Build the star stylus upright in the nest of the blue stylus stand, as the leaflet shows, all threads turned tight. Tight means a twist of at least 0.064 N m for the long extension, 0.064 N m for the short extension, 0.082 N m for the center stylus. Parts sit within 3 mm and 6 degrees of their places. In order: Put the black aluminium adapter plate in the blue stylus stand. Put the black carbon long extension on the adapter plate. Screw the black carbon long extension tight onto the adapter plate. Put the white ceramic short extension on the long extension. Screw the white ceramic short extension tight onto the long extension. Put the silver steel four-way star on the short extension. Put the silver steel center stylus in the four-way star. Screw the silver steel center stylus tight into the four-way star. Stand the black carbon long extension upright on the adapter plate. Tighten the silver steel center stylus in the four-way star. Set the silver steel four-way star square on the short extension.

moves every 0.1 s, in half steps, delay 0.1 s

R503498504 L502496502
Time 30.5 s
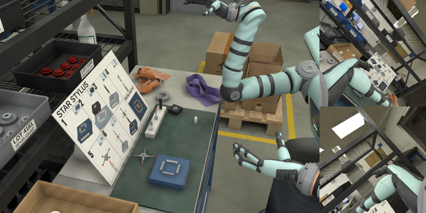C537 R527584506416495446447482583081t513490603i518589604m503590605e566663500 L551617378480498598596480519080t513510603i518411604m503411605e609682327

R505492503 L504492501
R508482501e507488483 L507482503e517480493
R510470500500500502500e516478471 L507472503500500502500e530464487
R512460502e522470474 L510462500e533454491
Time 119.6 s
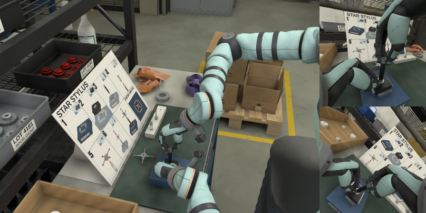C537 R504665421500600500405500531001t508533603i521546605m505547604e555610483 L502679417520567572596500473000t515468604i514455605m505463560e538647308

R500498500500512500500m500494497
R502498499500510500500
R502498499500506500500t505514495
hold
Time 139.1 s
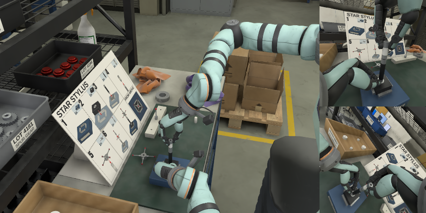C537 R504656421501600499401501515002t511531604i520548606m505543604e554601485 L502679417520567572596500473000t515468605i514454605m505463561e538648308

R502500496503536501500t499499500i501500500
Rt500498500i500502500m500503500
Rt500497500m500503500
R503500501500502500500t501494500i499506499m500507500
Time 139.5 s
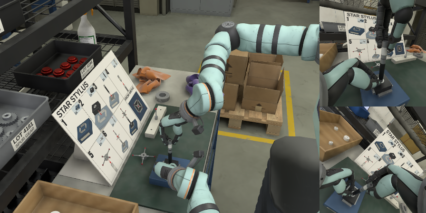C537 R504656421500600500407500537006t510529604i521549606m505545603e552599481 L502679417520567572596500473000t515468605i514454605m505463561e538648308

Rt502495500i499507499m500510501
Ri499506499m500511502
Rt502499501i499502500m500509502
Rm500503501
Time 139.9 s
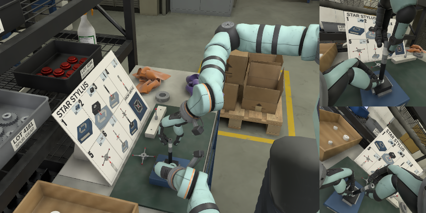C537 R504656420500600500407500538018t511525604i520556605m505555605e552600481 L502679417520567572596500473000t515468605i514454605m505463561e538648308

Ri500498500m500499500
Ri500499500m500497500
R503498501
hold
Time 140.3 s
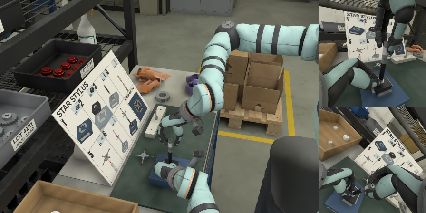C537 R504656420500600500407500538017t512525605i520554605m505554605e552600481 L502679417520567572596500473000t515468605i514454605m505463561e538648308

hold
R501498502500476500500
R502498503500450500500
R503496505500422500500
R502496503499400498500
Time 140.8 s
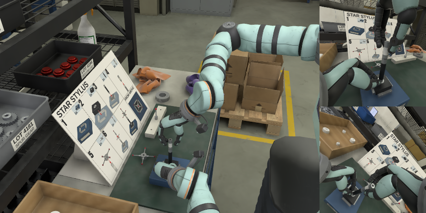C537 R504656421501600500401501513017t512525605i520554605m505554605e556602488 L502679417520567572596500473000t515468605i514454605m505463561e538648308

R502498503497392499500
R502498503497390499500
R500496504498392501500
R498496504498396501500
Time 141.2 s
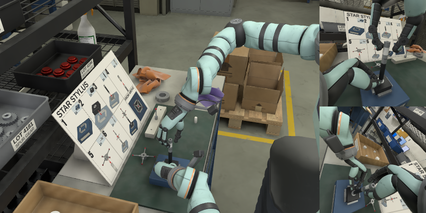C537 R505656421501600502423502436017t512525605i520554605m505554605e563602496 L502679417520567572596500473000t515468605i514454605m505463561e538648308

R497496502497394499500
R497494499497392499500
R499494498497388499500
R502496499496388498500
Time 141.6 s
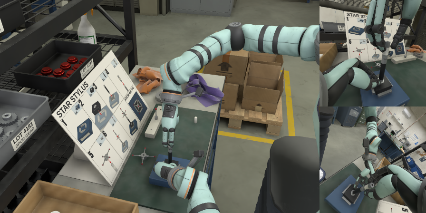C537 R504656422500600501504501400017t512525605i520554605m505554605e557607488 L502679417520567572596500473000t515468605i514454605m505463561e538648308

R502498499499390498500
R501496497500392500500t501503500i500498500m500498500
R501496497500410500500t501506500i500495500m500495500
R500496500500434500500
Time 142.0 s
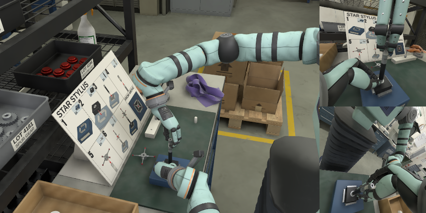C537 R504656422500600499568499426015t512526605i520554605m505553605e548606469 L502679417520567572596500473000t515468605i514454605m505463561e538648308

R501496502502464499500t500506500i500495500m500495500e488502454
Rt500506500i500495500m500495500
R504498502503518501500t500501500i500495500m500495500
R504498502501546502500t500503499i500499500m500499500
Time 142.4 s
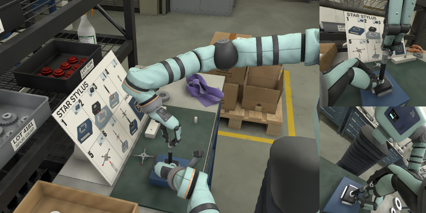C537 R503656421501600500581499442006t513530606i520548606m505548606e547607466 L502679417520567572596500473000t515468605i514454605m505463561e538648308

R504500502500574500500t500508497i499498499m500498498
R504500502500596500500t501513495i499497498m500497497
R504498502500608500500t502514495i499496498m500495497
R504498502498610501500
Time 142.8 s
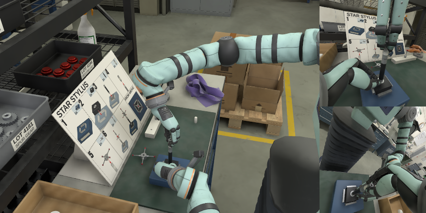C537 R504656422500600501533501406004t512532605i520548605m505549605e555611483 L502679417520567572596500473000t515468605i514454605m505463561e538648308

R503500501498610501500t503511496
R504500500498610501500m500494497
R503500498498610501500
R503500498498610501500
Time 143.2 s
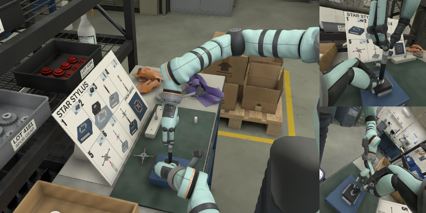C537 R504656422501600501443502418004t512532604i520548605m506549605e563607496 L502679417520567572596500473000t515468605i514454605m505463561e538648308

R505500497498610501500
R502500496498610501500
R501500497501610502500
R501498497501608502500t502509497m499495498
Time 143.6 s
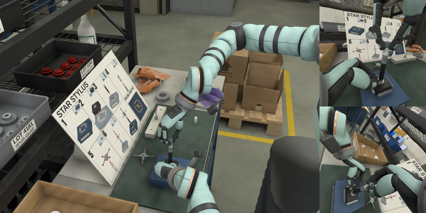C537 R504656422501600500401501486004t512532604i521548605m506549605e560606492 L502679417520567572596500473000t515468605i514454605m505463561e538648308

R501498497501590502500t501503499i499498499m500498499
R499500498503564501500t500499500i500501500m500501500
R500498500503516501500t500499500i500502500m500502500
R503498501501468502500t500499500i500503500m500503500
